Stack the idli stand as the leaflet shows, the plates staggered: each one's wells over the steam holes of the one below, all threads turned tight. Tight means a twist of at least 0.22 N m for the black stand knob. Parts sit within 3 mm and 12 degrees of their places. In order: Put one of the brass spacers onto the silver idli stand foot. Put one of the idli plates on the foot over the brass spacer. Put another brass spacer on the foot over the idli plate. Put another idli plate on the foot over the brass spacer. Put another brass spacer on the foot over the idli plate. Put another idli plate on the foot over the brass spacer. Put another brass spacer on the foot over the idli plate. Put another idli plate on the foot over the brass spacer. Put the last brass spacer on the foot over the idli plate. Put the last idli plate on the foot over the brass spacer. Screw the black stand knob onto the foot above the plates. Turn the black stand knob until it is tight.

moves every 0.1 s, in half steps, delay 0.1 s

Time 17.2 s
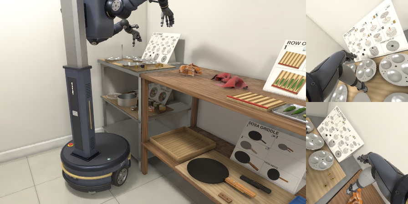C519 R525500697500600500547500588096t515488623i521606624m504606625r487607622l472604602e520437593 L467537741515595527455531416096t515512623i521394624m504394625r487393622l472396602e378531728

R499500497 B500500538
B500500533
R501500498 B500500527
L503498499 B500500521
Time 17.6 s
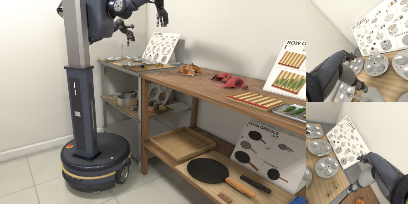C519 R516500711500600500537500593096t515488623i521606624m504606625r487607622l472604602e524437609 L453537748512595528464531412096t515512623i521394624m504394625r487393622l472396602e366531725

B500500516
R501498496 B500500511
hold
R501500498
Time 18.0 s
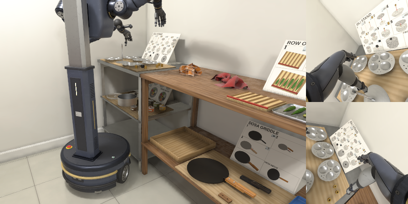C519 R512500716500600500533500594096t515488623i521606624m504606625r487607622l472604602e525437615 L448537751510595529468531410096t515512623i521394624m504394625r487393622l472396602e361531724

hold
hold
hold
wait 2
Li501500500r500513502l500503502
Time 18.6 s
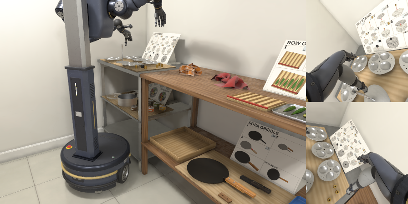C519 R513500715500600500533500594096t515488623i521606624m504606625r487607622l472604602e525437615 L448537751510595529468531410096t515512623i521394624m504394625r487393622l472396602e362531724

Li502500500m501500500r501546492l502524507
Li502500500m502500500r502561468l506556494
Lm502500500r502549450l507561465
Lr502521458l504537454
